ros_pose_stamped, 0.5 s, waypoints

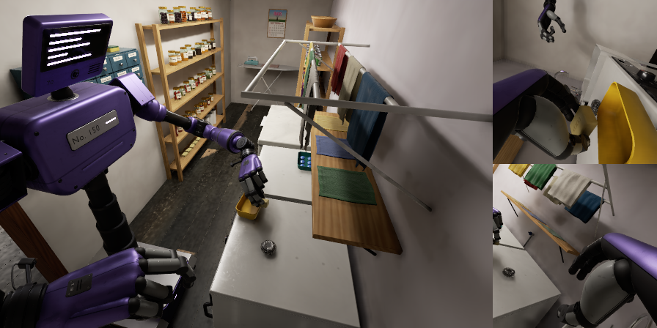R 681 -461 350, 47 33 -82, 67 48 57, 80, tips 27 29 218, 41 135 219, 11 136 219, -17 70 115, -37 69 105. L 820 177 110, 60 -41 -69, 12 90 -43, 49, tips 27 -43 218, 41 -119 220, 11 -119 219, -18 -75 98, -39 -73 89. Camera 922 -715 936, -17 81 -56, 98 22 3
right_pose: {position: {x: 0.6806, y: -0.4614, z: 0.3499}, orientation: {x: 0.437, y: 0.848, z: 0.267, w: 0.137}}
right_gripper: {position: 0.0800}
right_thumb: {thumb_x: 0.0267, thumb_y: 0.0290, thumb_z: 0.2178}
right_index: {index_x: 0.0412, index_y: 0.1350, index_z: 0.2192}
right_middle: {middle_x: 0.0109, middle_y: 0.1355, middle_z: 0.2193}
right_ring: {ring_x: -0.0175, ring_y: 0.0703, ring_z: 0.1155}
right_little: {little_x: -0.0374, little_y: 0.0687, little_z: 0.1047}
left_pose: {position: {x: 0.8200, y: 0.1767, z: 0.1098}, orientation: {x: -0.015, y: 0.918, z: -0.228, w: 0.325}}
left_gripper: {position: 0.0495}
left_thumb: {thumb_x: 0.0266, thumb_y: -0.0433, thumb_z: 0.2178}
left_index: {index_x: 0.0414, index_y: -0.1188, index_z: 0.2195}
left_middle: {middle_x: 0.0108, middle_y: -0.1192, middle_z: 0.2191}
left_ring: {ring_x: -0.0178, ring_y: -0.0749, ring_z: 0.0977}
left_little: {little_x: -0.0389, little_y: -0.0729, little_z: 0.0887}

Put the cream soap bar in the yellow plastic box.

right_pose: {position: {x: 0.6805, y: -0.4620, z: 0.3501}, orientation: {x: 0.438, y: 0.847, z: 0.267, w: 0.139}}
right_thumb: {thumb_x: 0.0267, thumb_y: 0.0288, thumb_z: 0.2179}
right_index: {index_x: 0.0412, index_y: 0.1357, index_z: 0.2194}
right_middle: {middle_x: 0.0109, middle_y: 0.1356, middle_z: 0.2193}
right_ring: {ring_x: -0.0171, ring_y: 0.0710, ring_z: 0.1154}
right_little: {little_x: -0.0369, little_y: 0.0687, little_z: 0.1049}
left_pose: {position: {x: 0.7606, y: 0.1681, z: 0.1176}, orientation: {x: -0.021, y: 0.921, z: -0.278, w: 0.273}}
left_gripper: {position: 0.0345}
left_thumb: {thumb_x: 0.0276, thumb_y: -0.0624, thumb_z: 0.2138}
left_index: {index_x: 0.0405, index_y: -0.1095, index_z: 0.2176}
left_middle: {middle_x: 0.0103, middle_y: -0.1098, middle_z: 0.2163}
left_ring: {ring_x: -0.0181, ring_y: -0.0755, ring_z: 0.0973}
left_little: {little_x: -0.0378, little_y: -0.0723, little_z: 0.0893}
